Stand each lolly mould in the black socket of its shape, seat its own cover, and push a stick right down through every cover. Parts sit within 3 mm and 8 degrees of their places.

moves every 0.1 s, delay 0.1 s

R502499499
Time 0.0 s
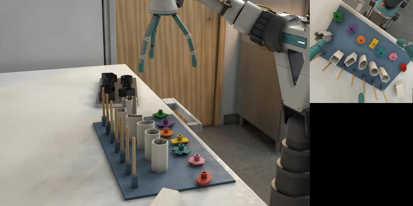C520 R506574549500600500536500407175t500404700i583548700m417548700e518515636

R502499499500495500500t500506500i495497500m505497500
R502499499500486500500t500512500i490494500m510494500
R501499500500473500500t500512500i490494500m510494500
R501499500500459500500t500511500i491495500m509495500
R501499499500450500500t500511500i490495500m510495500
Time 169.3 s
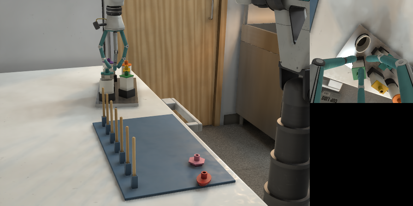C520 R462602638497600502480497598026t500480700i516509699m483509700e537528688

R536505433499501499500
R536506433499502499500
R536506433
R536507434
R536506434499501499500
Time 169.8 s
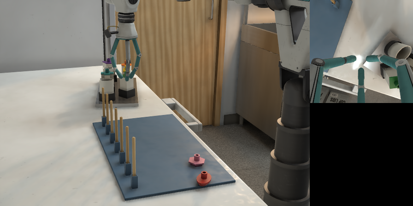C520 R477605610498600502482498598027t500480700i517509699m483509700e528529679

R537506434
R537506433499501499500
R537506433e473506462
R536506433499502500500
R536506434
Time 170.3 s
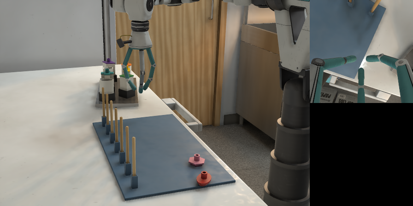C520 R489608586499600502483498598027t500480700i517509699m483509700e519532668

R536506434
R536507434499501500500
R536506433
R537506433499501499500
R537506433e483507438
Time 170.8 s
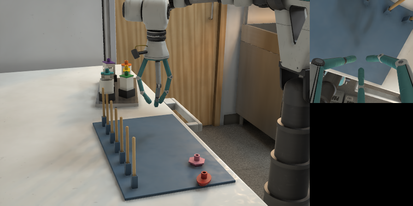C520 R504611558499600501485499599027t500480700i517509699m483509700e507536642

R536507434499502499500e487508436
R536507434
R536507434
R536507434499501500500
R536509434
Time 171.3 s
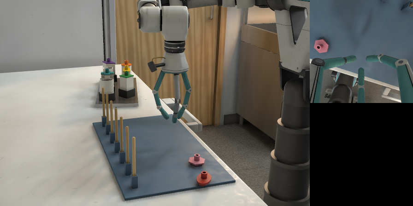C520 R518614532500600501487499599027t500480700i517509699m483509700e503540615

R535512437
R532516443
R524519457
R517520472
R509515485
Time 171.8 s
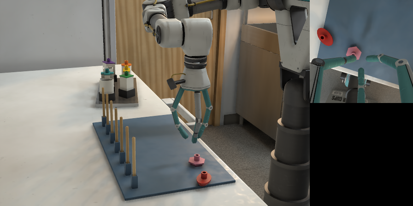C520 R529619510500600500487500599027t500480700i517509699m483509700e505543596

hold
hold
hold
hold
hold
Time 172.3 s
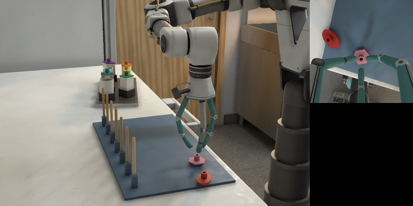C520 R530623507500600500487500599027t500480700i517509699m483509700e507546592

hold
R501499500
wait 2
R502508500
R503517500501501501500
R503523500
R502523500
R501517500500500500500
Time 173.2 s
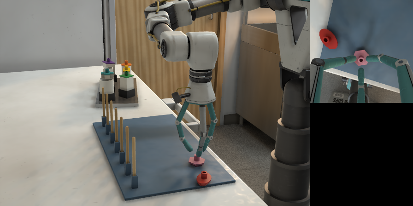C520 R531628507500600500488500599027t500480700i517509699m483509700e507548592

hold
hold
Rt500503500i498499500m503499500
Rt500505500i496498500m505498500
Rt500505500
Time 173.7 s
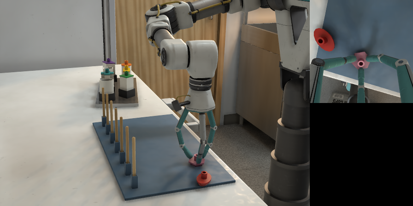C520 R531631507500600500488500599023t500482700i516509699m484509700e508550592

Rt500505500i496498500m504498500
R501499499t500505500i496498500m504497500
Rt500505500i496498500m504497500
Rt500502500i499499500m501499500
Rt500505498i494496498m507496497
R501498500t500507497i491494496m510494496
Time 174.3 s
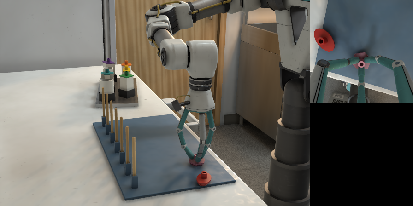C520 R531631507500600500488500599013t500488700i511507700m489507700e508550592

R500490501i491495496
R499480506
R492471519i492496497m509495496
R485468534
R478471549500499500500
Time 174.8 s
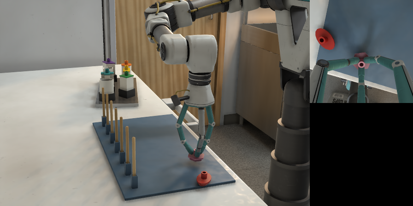C520 R529626510500600500488500599011t500489699i510506699m489506700e506546597

R474476559500498500500
R472482564500497500500
R471485566501497500500
R471487567501496500500
R471487567501496500500
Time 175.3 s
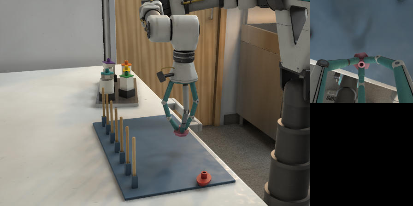C520 R519618531500600499485501599011t500489699i510506699m489506699e503541618

R470487566501496500500
R470487566501496500500
R470488566501497500500
R471488566500497500500
R471488566500497500500e528486564
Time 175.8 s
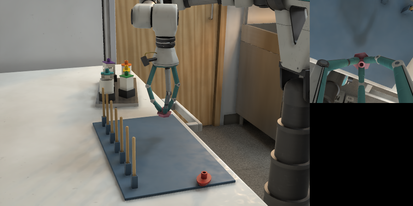C520 R507613557500600500480500598011t500489699i510506699m489506699e508537646

R471487566501496500500
R471487567501496500500i492497497
R470487567501496500500
R470487567501496500500
R470487566501496500500
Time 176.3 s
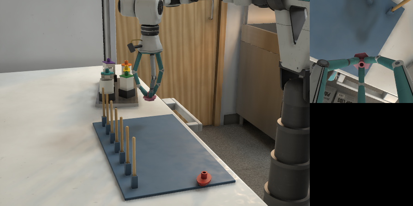C520 R494608586500600500475500597011t500489699i510507699m489506699e522531673

R470487566
R470488566501497500500
R471488567500496501500
R471487567500496501500
R470487567500496501500
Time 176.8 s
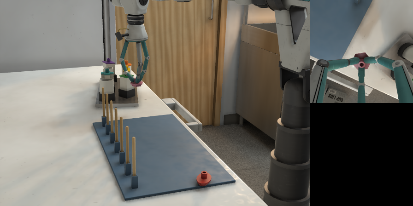C520 R482604613500600500470500595011t500489699i510507699m489506699e535529686

R470487567501496500500
R470487566501496500500
R471487566
R471487566500497501500
R471487567500497501500
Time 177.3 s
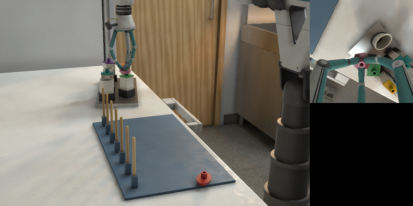C520 R469600639500600500465500594011t500489699i510507699m489506699e542527692

R471487567501496501500e504495504
R471488567501496500500e499495500
R471492566
R471497564501497501500
R475508556501498501500
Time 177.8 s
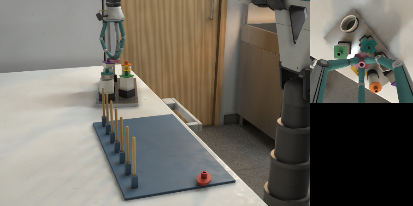C520 R458596663500600500461500592011t500489699i510507699m489506699e543526693

R480517547
R487523531
R493524518
R498517508
hold
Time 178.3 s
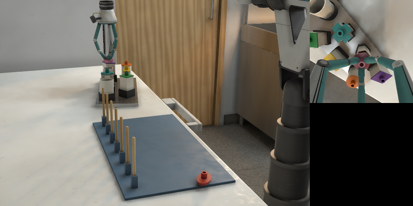C520 R450602681500600500460500591011t500489699i510507699m489506699e540527690

hold
hold
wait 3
R502498498
hold
hold
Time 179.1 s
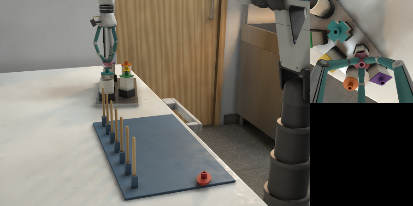C520 R450605682500600501460499591011t500489699i510507699m489506699e540528690

hold
R501500498500498500500
R501502498500497500500
R501506497500496500500
R501510497500496500500
R502512498
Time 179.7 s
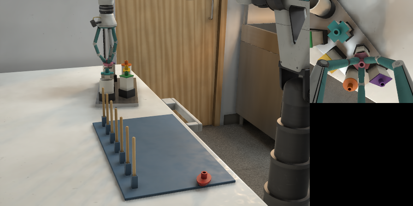C520 R450606681500600500457499590011t500489699i510507699m489506699e540528690

R502512499
R502509499
hold
hold
hold
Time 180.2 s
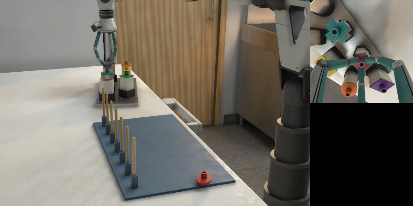C520 R450610681500600500455500589011t500489699i510507699m489506699e540529690

R501499499
Rt500503499i494498498m507496498
Rt500501499i498499499m503499499
Rt500499500i501500500m499500500
Rt500499500i501500500m499501500
Rt500498500i502501500m498501500
R502498499t500498500i502501500m498501500
Rt500493500i505503500m495503500
Rm494504500
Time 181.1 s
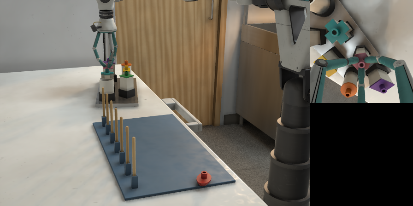C520 R450610681500600500455499589019t500484699i514509699m486508699e540529690

Ri504502500m496502500
Ri501500500
R502497499m501499500
R502488499
R502478497
R507471486
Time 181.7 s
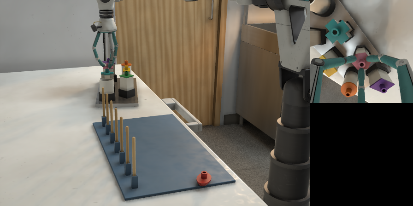C520 R450609681500600500455499589027t500480699i517510699m483510699e540529690

R513471472
R521479454
R526487441
R530495433
R531501430
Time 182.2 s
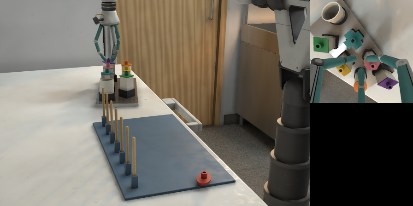C520 R456601667499600501455499589027t500480699i517510699m483510699e542527692

R532503428e496499498
R532505428
R532505428499499499500
R532505428
R532505428
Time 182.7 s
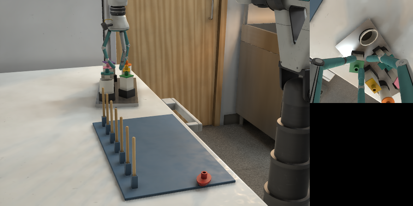C520 R466602642499600501455499589027t500480699i517510699m483510699e541527691

R532505428
R532505428500499500500
R532505428
R532505428e472504472
R532505428e471504469
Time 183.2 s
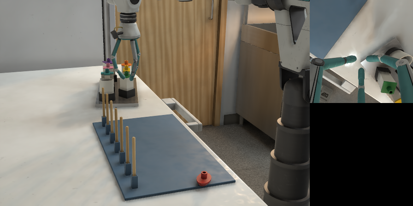C520 R479605611499600501454499589027t500480699i517510699m483510699e530530681

R532504428e470505465
R532505428499499499500e469507460
R532505428e469507456
R532505428
R532505428
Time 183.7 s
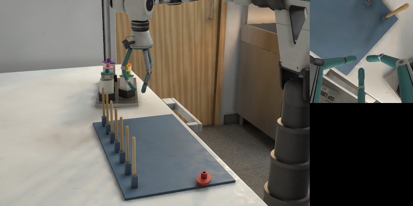C520 R491608583500600501453499588027t500480699i517510699m483510699e516532664

R532505428
R532505428
R532505428
R532505429499499501500
R532505429
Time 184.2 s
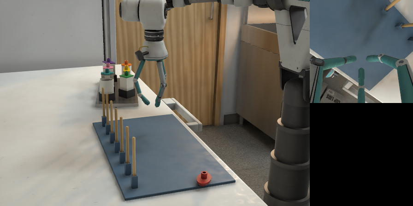C520 R503610554500600501453500588027t500480699i517510699m483510699e506535639

R532505429e488505433
R532505428
R532505428500499500500
R532505428
R532505428
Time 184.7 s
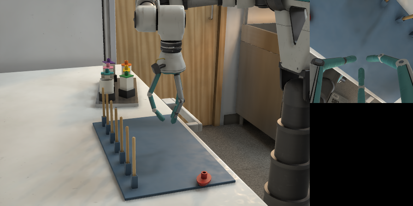C520 R513612529500600500452500588027t500480699i517510699m483510699e503537616

R532506428
R532506429
R532508429
R531511432
R529515437
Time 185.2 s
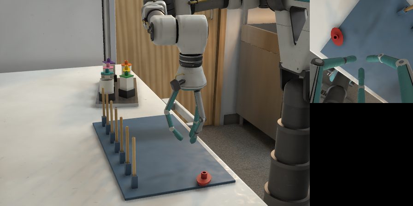C520 R526615498500600501452499588027t500480699i517510699m483510699e509540581

R522518452
R515519468
R508514483
R504508493
R503503498499499500500
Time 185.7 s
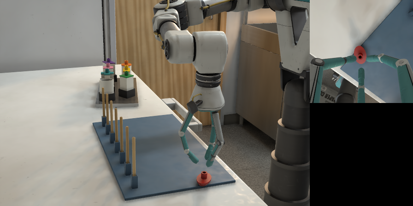C520 R533622483500600501452499588027t500480699i517510699m483510699e515543569

hold
hold
hold
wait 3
R501500500
hold
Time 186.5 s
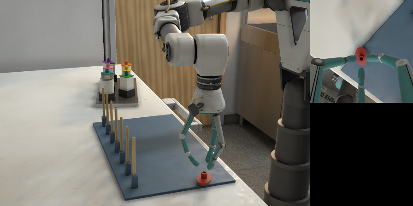C520 R533623483500600500451500587027t500480699i517510699m483510699e515544569

hold
R501508500500501501500
R501516500
R501523500
R501523499
R501517499
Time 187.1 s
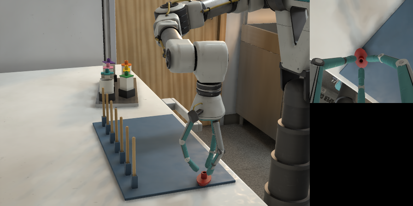C520 R533628483500600500452500588027t500480699i517510699m483510699e515546569

hold
hold
Rt500502500i499499500m501499500
Rt500504500i497498500m503498500
hold
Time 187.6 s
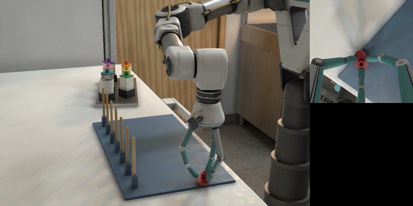C520 R533631483500600500452500588023t500482699i516509699m484509699e516548569

Rt500504500i497498500m503498500
Rt500504500i497498500m503498500
Rt500504500i497498500m503498500
Rt500504500i497498500m503498500
Rt500499500i496498500m504498500
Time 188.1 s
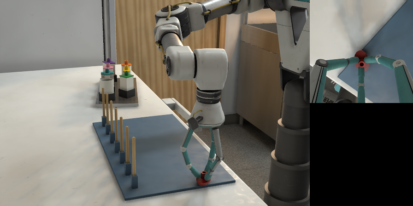C520 R533631483500600500452500588013t500488699i512507699m488506699e516548569

Rt500502499i497499499m503499499
Rt500506498i493496497m507496497
R501498500t500508498i493496497m508496497
R500490501t500506498
R498480506500501500500i492495497
